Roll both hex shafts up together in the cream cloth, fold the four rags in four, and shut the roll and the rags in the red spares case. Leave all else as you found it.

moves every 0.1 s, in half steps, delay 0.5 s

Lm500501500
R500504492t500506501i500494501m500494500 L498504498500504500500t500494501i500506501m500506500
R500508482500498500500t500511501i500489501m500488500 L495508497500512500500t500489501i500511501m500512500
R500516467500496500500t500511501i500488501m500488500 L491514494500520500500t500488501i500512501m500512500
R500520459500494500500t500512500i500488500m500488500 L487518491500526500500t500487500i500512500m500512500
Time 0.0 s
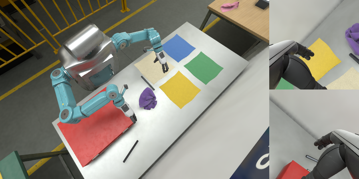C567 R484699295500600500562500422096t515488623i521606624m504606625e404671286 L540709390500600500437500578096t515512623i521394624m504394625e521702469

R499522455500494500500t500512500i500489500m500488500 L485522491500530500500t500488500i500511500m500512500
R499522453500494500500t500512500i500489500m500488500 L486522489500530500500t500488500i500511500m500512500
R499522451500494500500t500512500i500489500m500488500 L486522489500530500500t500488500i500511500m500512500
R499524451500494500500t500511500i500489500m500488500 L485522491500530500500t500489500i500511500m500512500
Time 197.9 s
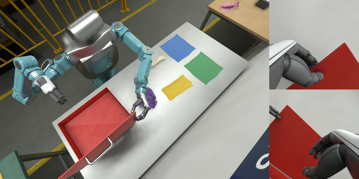C567 R404645303531588465558453434033t515523624i521570625m504571626e330668315 L494663283438496422422493562010t516465624i521440625m504440626e511687404

hold
L500500498i501500500
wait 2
Lt500501501
Li499500500
hold
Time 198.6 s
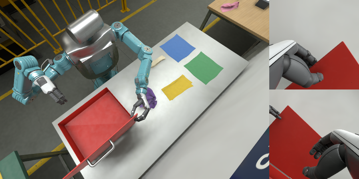C567 R404645303531588465558453434033t515523624i521570625m504571626e330668315 L494663283438497422422493562012t515466624i521440625m504440626e511687403

Lt500505500i500495500m500494500
L502500498502498502500t500511500i500489500m500489500
L503502495t500516500i500484500m500487500
L505502493502500502500t500518500i500483500m500485500
L505500493504500503500t500518500i500483500m500484500
L505500495t500516500i500483500m500486500
L505500495504500503500m500483498
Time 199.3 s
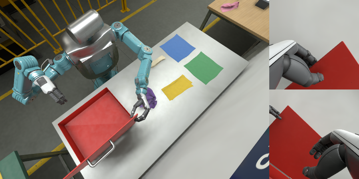C567 R404645303531588465558453434033t515523624i521570625m504571626e330668315 L494663282438497422422493562015t515468625i521438625m504439626e511686403

L505500493i500493499m500487498
L505500493502498502500i500498499
L504500493501498504500i500501500m500501501
L505500493503498505500i500503500m500505501
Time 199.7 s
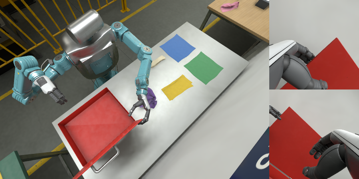C567 R404645303531588465558453434033t515523624i521570625m504571626e330668315 L495663281438497421422490562055t515488625i521418626m504419626e510685402

L507500495e500482498
L507502493504500503500i500503500m500503500e498484498
L507502493
L505502493504500503500i500501501
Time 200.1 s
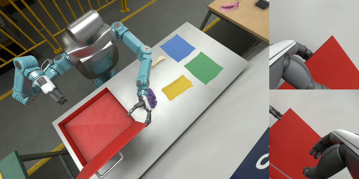C567 R404645303531588465558453434033t515523624i521570625m504571626e330668315 L496663280439497421422488561080t515498625i521404625m504402624e509684401

L505500495
L503500495502498502500
hold
hold
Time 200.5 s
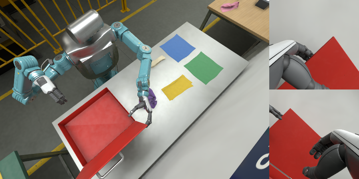C567 R404645303531588465558453434033t515523624i521570625m504571626e330668315 L498663278439497421422484560077t515498625i521407625m504407625e509681401

hold
L503502496502500500500
L505502493504500503500
L508502489503500505500
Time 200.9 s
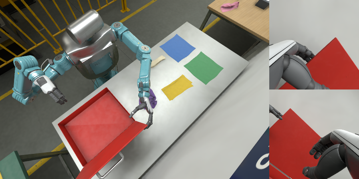C567 R404644303531588465558453434033t515523624i521570625m504571626e330668315 L499663277440497420422482560076t515498625i521408626m504407625e508680400

L511504488505498505500
L511504486505498505500
L511504486505498505500
L511504488505498505500
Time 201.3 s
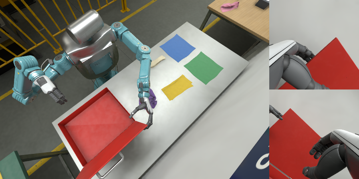C567 R404645303531588465558453434033t515523624i521570625m504571626e330668315 L499664276440498420422481559076t515498625i521408626m504407625e507680399

L511504488505498505500
L508504489503498505500
L508502491503498505500
L505502495
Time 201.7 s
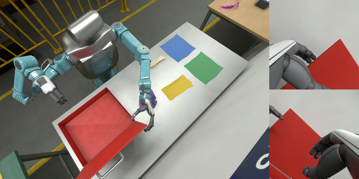C567 R404645303531588465558453434033t515523624i521570625m504571626e330668315 L501664274441498420422477558076t515498625i521408626m504407625e504678397

hold
hold
hold
L513498517t500497500i500504500m500506500e529496520
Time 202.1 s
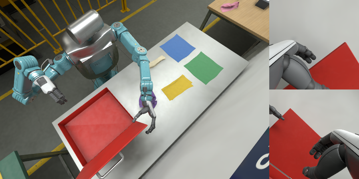C567 R404645303531588465558453434033t515523624i521570625m504571626e330668315 L503665272441498419422472557076t515498625i521408626m504407625e500677394

L528500536t500491500i500510500m500510500e557500540
Re495496505 L542504555500502498500t500497500i500501500m500501500
L541508561499506494500t501487500i500507500m500503500
L530512553499514485500t500499500i500502500m500503500
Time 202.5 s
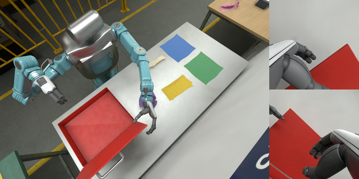C567 R404645303531588465558453434033t515523624i521570625m504571626e330668315 L504665271442499419422471556076t515498625i521408626m504407625e499677393

R500500500 L517520540498520479500t500499499m500505500
L510522533495524475500t500497500i500503500
L508522532495526473500t501485498i500509499m500504499
L508522532496526471500t500498500i500501500m500501500
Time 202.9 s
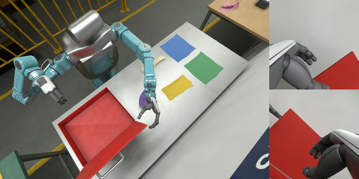C567 R404644303531588465558453434033t515523624i521570625m504571626e329667316 L511666281441500419423472557063t515491625i521414626m504413625e511678403

L506524530496524471500t499504500m500499500
L506526530495524473500
L506524530495524473500t500504500m500499500
L504522529495526473500
